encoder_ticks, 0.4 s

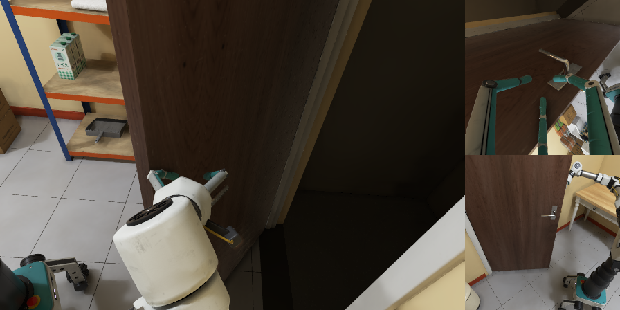R joints 122 87 -112 90 -46 68 -6, 559 -369 1125, 42 65 -63, -88 14 -45, 56, tips 0 -34 200, 29 17 200, -30 19 200. Torso joints 324. Base. Camera 392 -700 1570, 44 57 -69, 84 -53 10
3437,3036,771,3072,1527,2816,1982,56,0,-34,200,29,17,200,-30,19,200,324,0,0,2048

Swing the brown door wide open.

3425,3065,816,3298,1437,2716,2173,56,0,-34,200,29,17,200,-30,18,199,324,0,0,2048
